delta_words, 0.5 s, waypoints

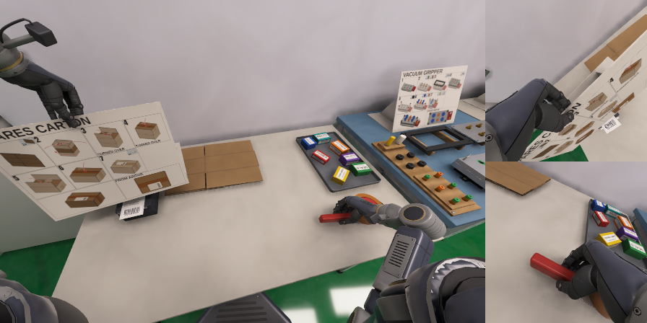R 362 612 288, -27 96 -3, -13 -1 99, 19, tips 15 28 125, 20 61 126, 4 61 125, -12 60 122, -28 58 109. L -426 252 373, 4 96 -27, 16 -28 -95, 0, tips 16 -40 124, 22 -53 126, 5 -51 124, -13 -48 121, -28 -50 109. Base. Head -3 47. Camera 1405, 0 73 68, 100 0 0

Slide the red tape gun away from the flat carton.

R right 1 tipaway 0 open 29t500486499i500517499m500517500r500515500l499520500 L up 1 open 1t500474488i497522489m499505497r501504499l500499500 B500500500
